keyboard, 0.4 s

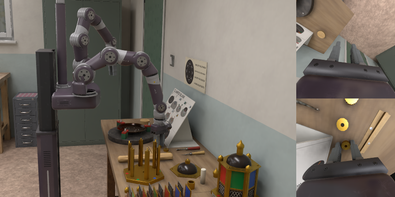R 79 633 1660, 1 100 -1, -74 0 -68, 32. L -239 312 2191, 7 100 7, -66 -1 75, 34. Base. Camera 1470, 1 22 98, 100 -3 0

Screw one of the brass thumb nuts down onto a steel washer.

R> a1 r12 x32
